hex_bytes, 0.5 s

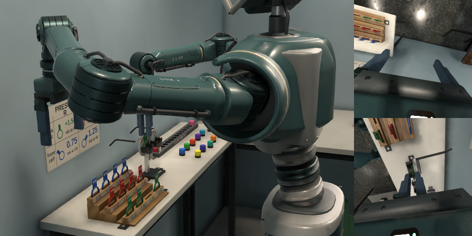R -104 463 1514, 0 100 0, -93 0 38, 13. L -245 320 1059, 0 100 0, -38 0 -92, 110. Base. Camera 614, 0 27 96, 100 2 0

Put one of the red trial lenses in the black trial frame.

9777CB695800800800E22800800800800800800000800800800
